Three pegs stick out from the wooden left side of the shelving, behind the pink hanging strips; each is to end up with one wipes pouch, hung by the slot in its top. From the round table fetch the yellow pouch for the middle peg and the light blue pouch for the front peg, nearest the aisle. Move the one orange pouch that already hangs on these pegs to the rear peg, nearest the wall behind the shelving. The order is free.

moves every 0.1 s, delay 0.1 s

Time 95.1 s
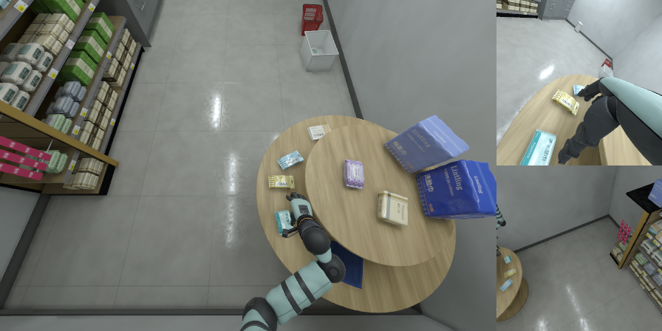C569 R547688268500600500500500600096t515488623i526605624m505606625r484606622l460602603e507647189 E500569

hold
B501502504
B503506515
B506511529
B509516543
B512521554
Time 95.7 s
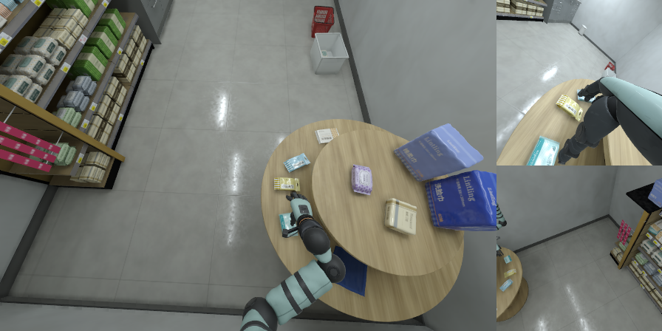C569 R547688268500600500500500600096t515488623i526605624m505606625r484606622l460602603e508646188 E500569

B514525562
B514527568
B514527571
B514527570
B514526566
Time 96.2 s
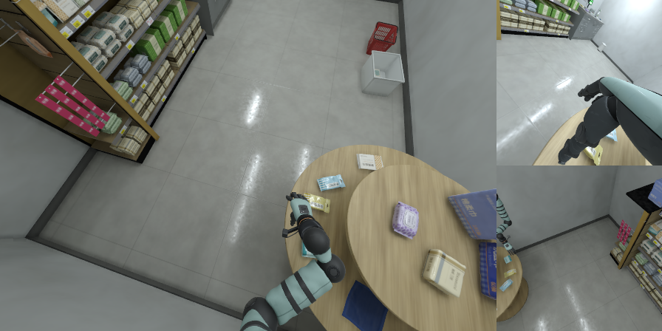C569 R547688268500600500500500600096t515488623i526605624m505606625r484606622l460602603e509647188 E500569

B513523560
B511519551
B508515539
B505510525
B502504511
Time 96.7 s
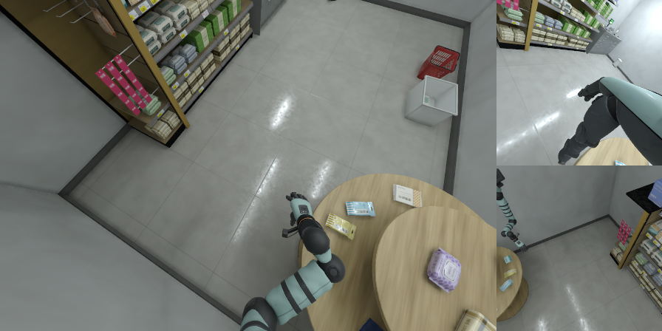C569 R547688268500600500500500600096t515488623i526605624m505606625r484606622l460602603e507647189 E500569

hold
hold
hold
hold
R522503496500504499500
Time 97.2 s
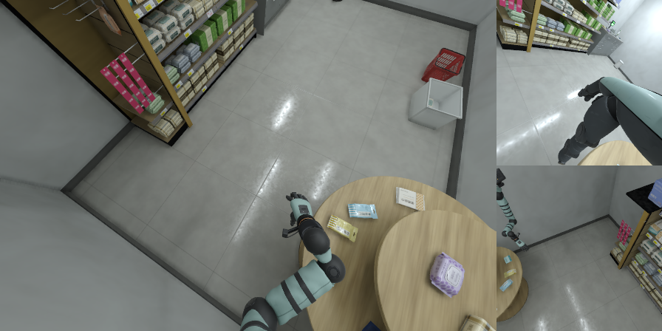C569 R547688268500600500500500600096t515488623i526605624m505606625r484606622l460602603e507647189 E500569

R544505493500508499500
R552505492499510498500
R551506492499510498500
R550506492500510498500
R551506492500510498500
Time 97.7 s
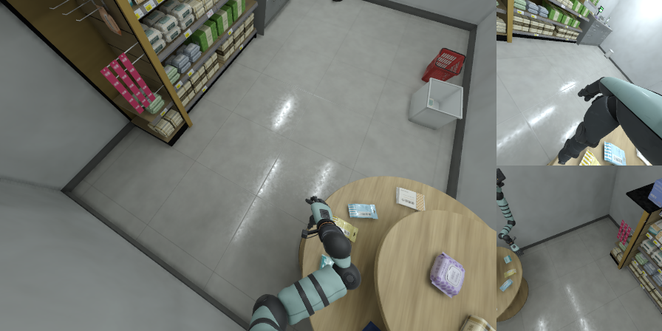C569 R571691264502600499516501599096t515488623i526605624m505606625r484606622l460602603e514646191 E500569

R550506492499510498500
R551505492499510498500
R551505492500510497500
R551506492500510497500
R550506492499510498500
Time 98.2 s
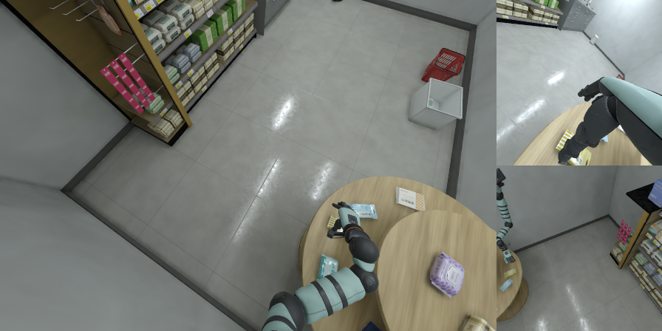C569 R599694259505600498535500594096t515488623i526605624m505606625r484606622l460602603e526643193 E500569

R550505492499510498500
R550506492499510497500
R547506493500509497500
R528503496500505498500
R509500499
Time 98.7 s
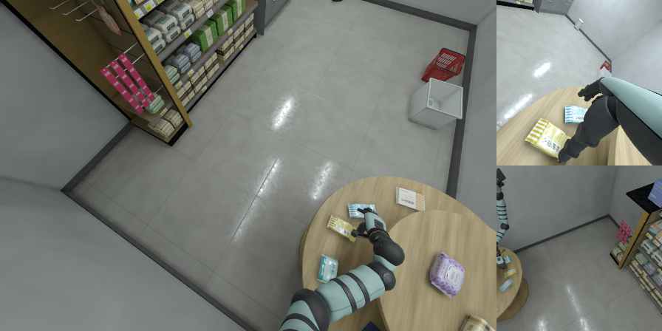C569 R626697255507600496551500586096t515488623i526605624m505606625r484606622l460602603e540637196 E500569

hold
hold
R499500501500500500500
hold
R500502500
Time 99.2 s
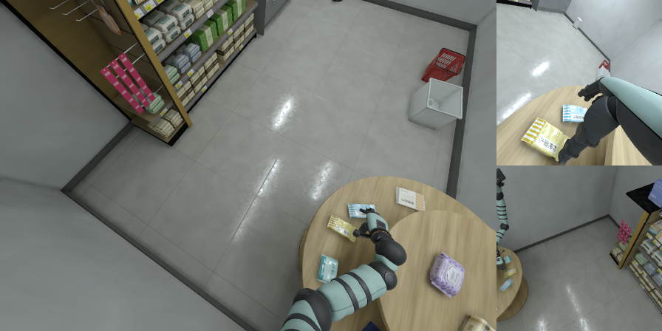C569 R627698255507600496551500586096t515488623i526605624m505606625r484606622l460602603e541636197 E500569

R500506500e500507500
R500513500e499514500
R499519500e499519500
R500524500e500520500
R500525500e500520501
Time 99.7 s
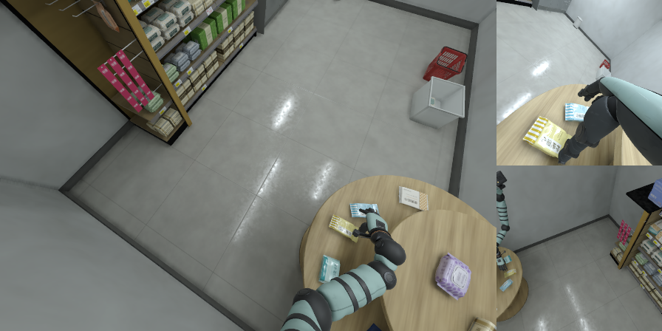C569 R626699255507600496551500586096t515488623i526605624m505606625r484606622l460602603e541636197 E500569

R500521500e500520500
R500519500e500520500
R500519500e500520500
R500519500e500520500
R500520500e500520500
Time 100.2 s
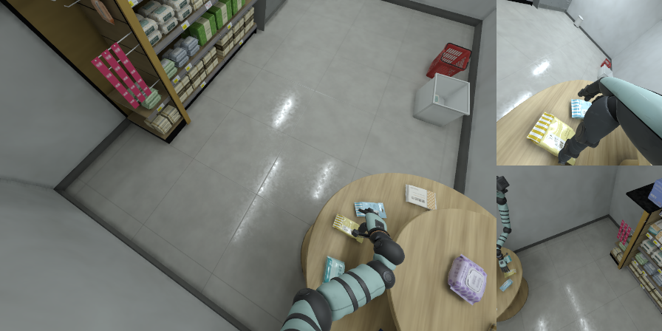C569 R626699255507600496551500586096t515488623i526605624m505606625r484606622l460602603e541635197 E500569

R500520500e500520500
R500519500e500520500
R500520500e500520500
R500520500e500520500
R500516500e500520500
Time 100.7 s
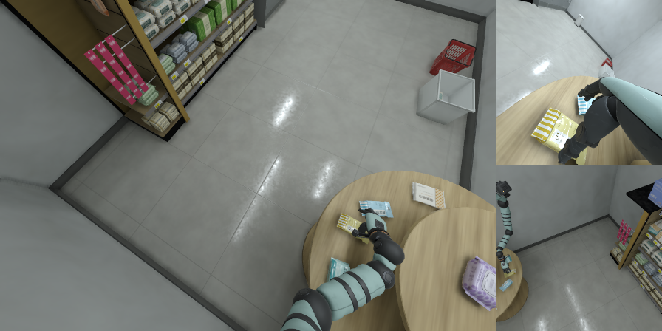C569 R626699255507600496551500586096t515488623i526605624m505606625r484606622l460602603e541635197 E500569

R500509500e500517500
hold
R500501500
hold
R500501500
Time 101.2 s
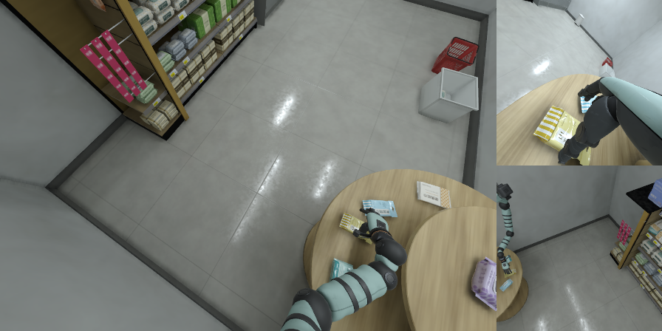C569 R626697255508600496551500586096t515488623i526605624m505606625r484606622l460602603e541636197 E500569

hold
R502504499t500501500r500499500l500499500
R507515495t500506502i500497501m500498500
R512523492t500502501i500498501r500498500l500499501
R512524491l500498501
R509522493
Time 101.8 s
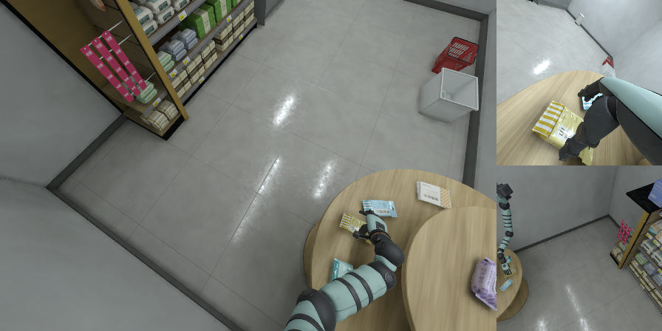C569 R630705253507600496551500586096t515491624i526603625m505605625r484604622l460601604e545634197 E500569

R506521495t500499500l500500501
R505520497l500500501
R503518498l500501500
R502514498
R501507499
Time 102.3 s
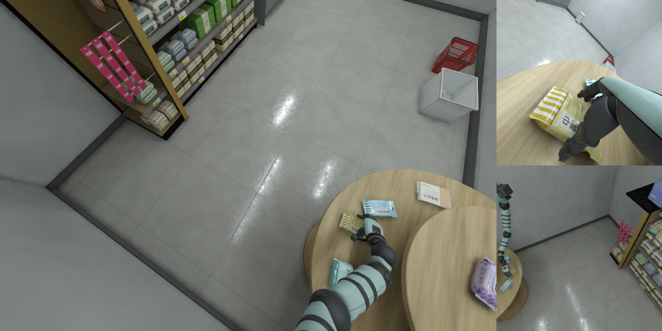C569 R633715250507600496551500586096t515490624i526602626m505605625r484604622l461599605e551630198 E500569

hold
R500500500
hold
Rt500505501i500499500m500498500r500498500
Rt500508501i500496500m500494500r501494500l501497501
Rt500511501i499493500m500491500r501491500l501495503
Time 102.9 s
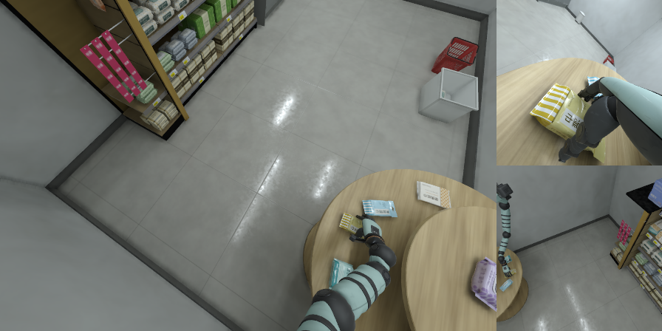C569 R633717250508600496551500586094t515492624i525600626m505603625r484603622l461600604e552630198 E500569

Rt500511500i499494499m500489500r501490500l501494503
Rt500510499m500489500r501490500l501495503
Rt500509500i500495499m500489500r501489500l501495502
Rt500504500i499493500m500495500r500495500l501493502
Rt500505500i500496500m500495500r500495500l502492502
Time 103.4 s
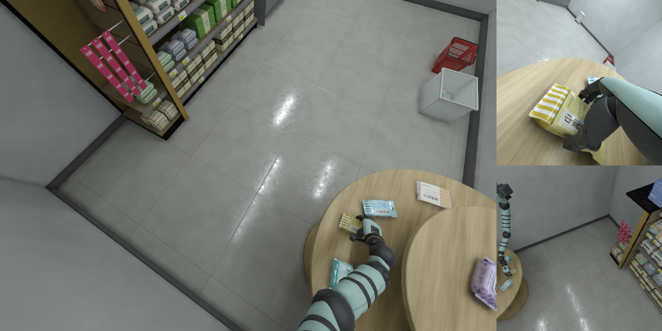C569 R633717250508600496551500586069t515506624i525591626m505588625r486588622l462592608e552630198 E500569

Ri500496500m500496500r500497500l501493501
Ri500496500
hold
Ri500496500r500498500
Rt500503500i500500499m500499500r500497500l500499500
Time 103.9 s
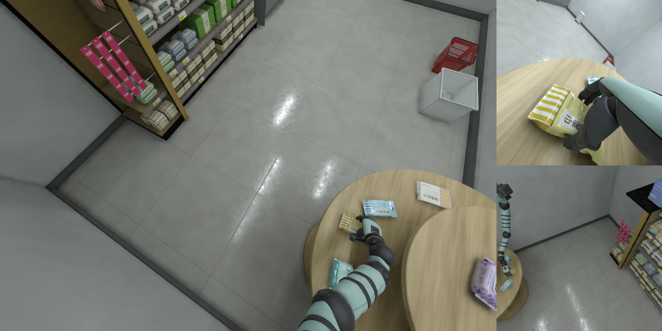C569 R633717250508600496551500586065t515506624i524587626m505585625r486585622l464584609e552630198 E500569

Rt500510500i500497500m500497500r500496500l501497500
Rt500517499i500493500m500495499r500496500
Rt501520498i499491500m500494499
Rt501518498i499491500m500494499r500495500l500498500
Rt500512499m500494500r501493500l501496500
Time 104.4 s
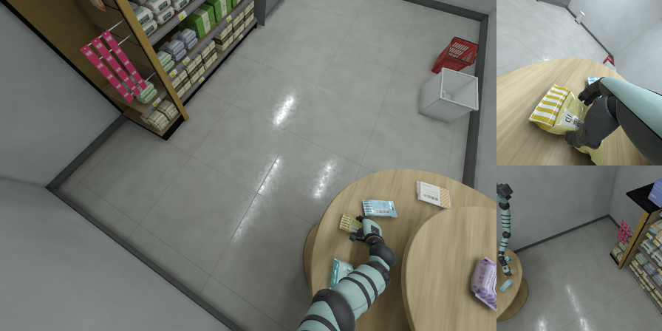C569 R633717250508600496551500586052t516516624i524583625m505582625r486583622l465581609e552630198 E500569

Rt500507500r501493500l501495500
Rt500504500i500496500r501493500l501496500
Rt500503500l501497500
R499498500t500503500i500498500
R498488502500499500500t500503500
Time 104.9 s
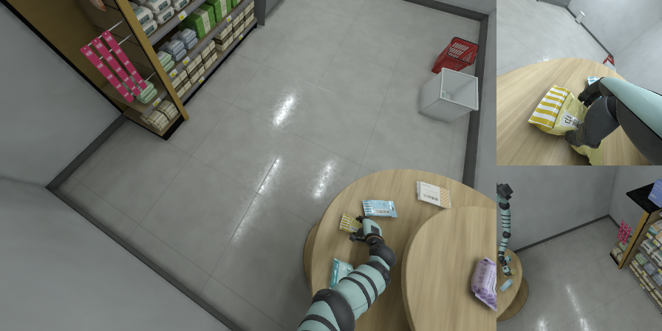C569 R633716250508600496551500586052t515513625i524581626m505579625r487577622l466575609e551630198 E500569

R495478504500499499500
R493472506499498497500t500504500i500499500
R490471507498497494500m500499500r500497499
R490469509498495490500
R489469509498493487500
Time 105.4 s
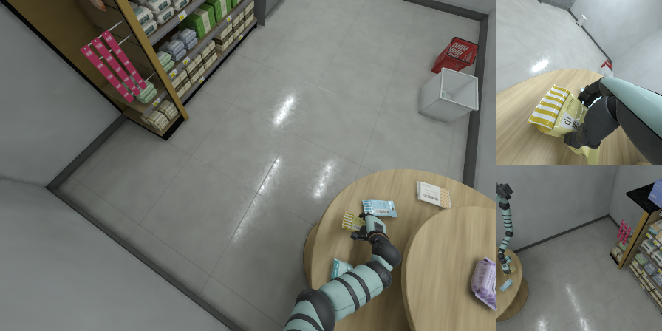C569 R630703253515599494547498588055t516511625i524582626m505579625r487576622l466574609e543635197 E500569

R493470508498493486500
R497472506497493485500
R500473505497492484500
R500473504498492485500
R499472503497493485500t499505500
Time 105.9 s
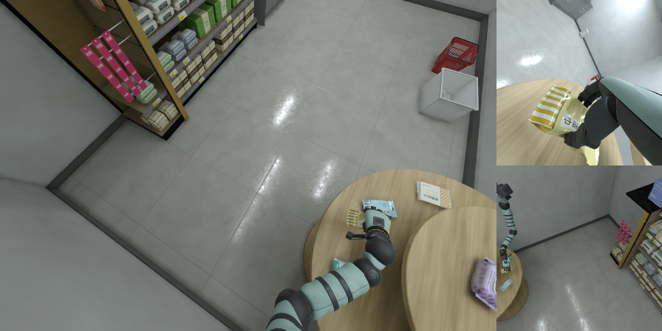C569 R628685257546589494530490595055t516511625i524582626m505579626r487576622l466574609e528642195 E500569

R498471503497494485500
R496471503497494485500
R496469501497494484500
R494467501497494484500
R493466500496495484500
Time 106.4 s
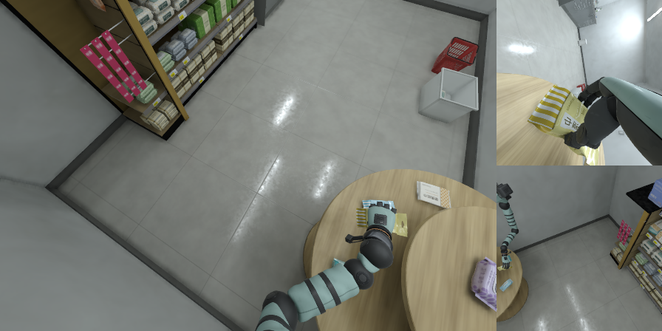C569 R627667258571571496516489598056t515510625i524582626m505579626r487576622l466574609e519644193 E500569

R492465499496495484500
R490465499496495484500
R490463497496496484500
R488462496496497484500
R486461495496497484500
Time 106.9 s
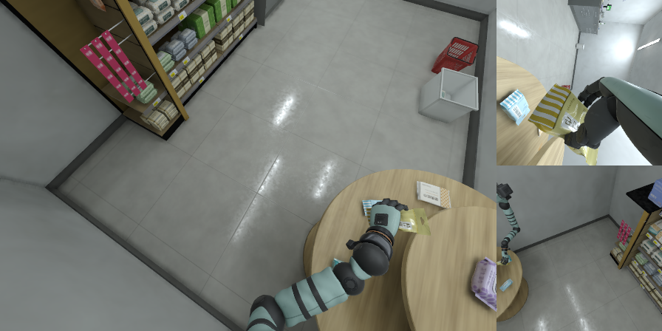C569 R622645257589545498505494600056t515510625i524582626m505579626r487576622l466574609e511646190 E500569

R485460494496497484500
R484460493496498483500
R485463493497499485500
R491479495498499491500
R498494499
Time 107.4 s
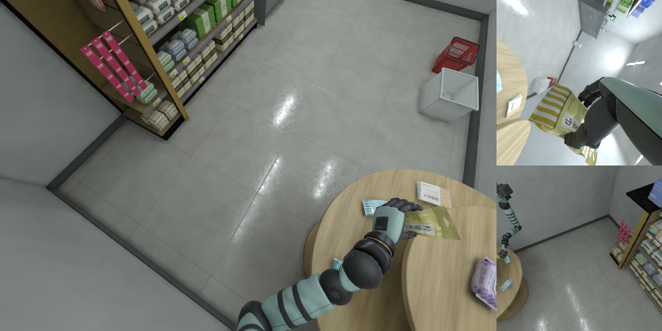C569 R615625254598521500500500600056t515510625i524582626m505579626r487576622l466574609e504647186 E500569

hold
hold
R500500500
hold
E493499
E474495
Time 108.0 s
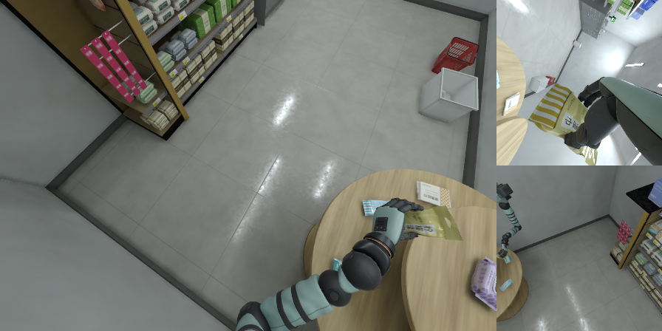C569 R615625254598520500500500600055t515510625i524582626m505579626r487576622l466574609e504647186 E500569

E446490
E415484
E387479
E365475
E350472
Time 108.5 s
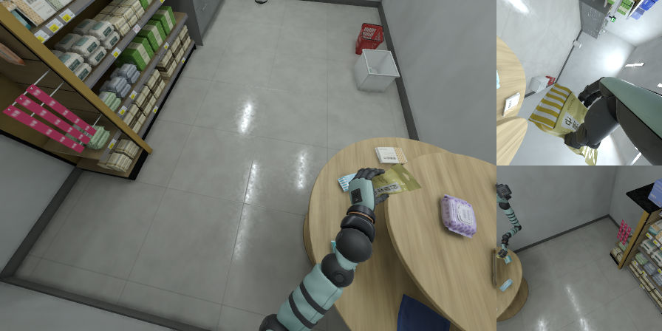C565 R598626296590520538461500592055t515510625i524582626m505579626r487576622l466574609e522648190 E477564

E343471
E344471
E354473
E372476
E396480
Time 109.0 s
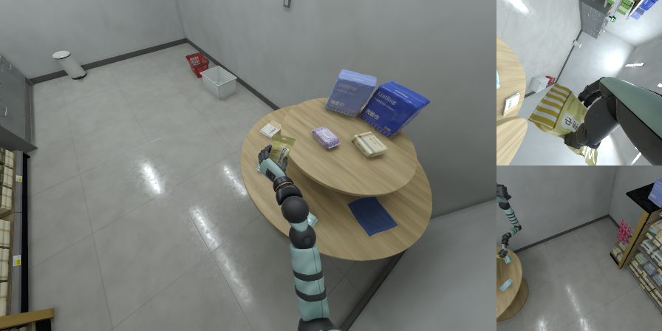C555 R510630346526520595403500526055t515510625i524582626m505579626r487576622l466574609e546651221 E425555

E426486
E458492
hold
hold
hold
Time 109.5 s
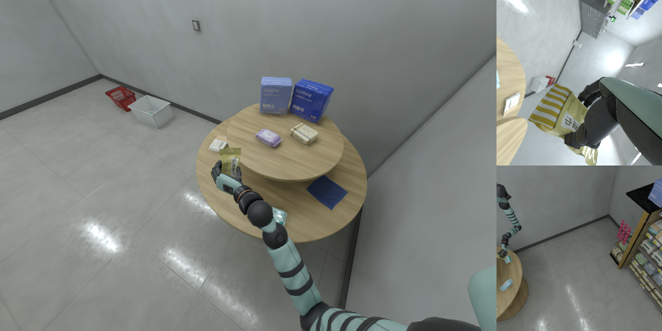C552 R480631344501520598400500501055t515510625i524582626m505579626r487576622l466574609e547652232 E410552

hold
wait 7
B502502502
B507506506
B514512510
B520517515
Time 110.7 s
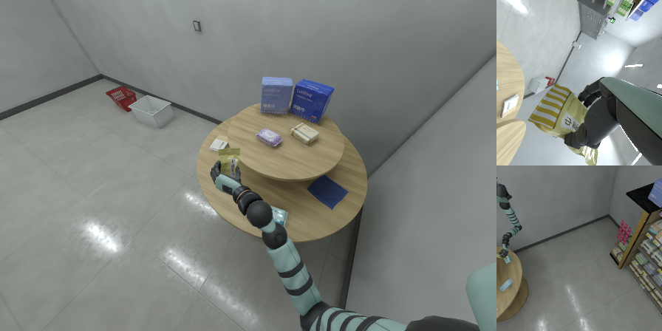C552 R479631344500520598400500500055t515510625i524582626m505579626r487576622l466574609e547652233 E410552

B525522519
B531527523
B535532527
B539536531
B543539533
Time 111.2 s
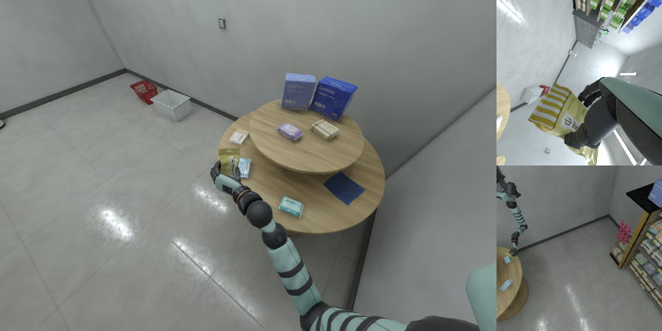C552 R479631344500520598400500500055t515510625i524582626m505579626r487576622l466574609e547652232 E410552

B546541535
B548543537
B549545539
B550546539
B550546539
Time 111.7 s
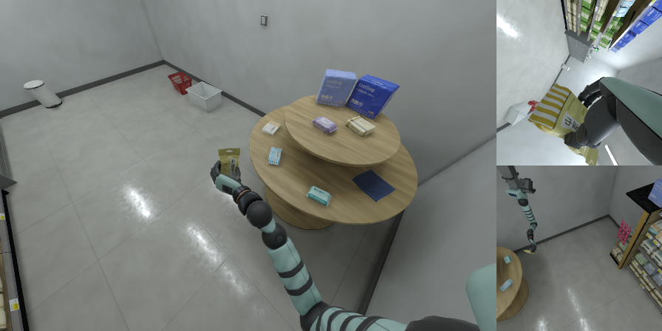C552 R479631344501520598400500501055t515510625i524582626m505579626r487576622l466574609e547652233 E410552

B550546539
B549545539
B547543537
B544541535
B541538532
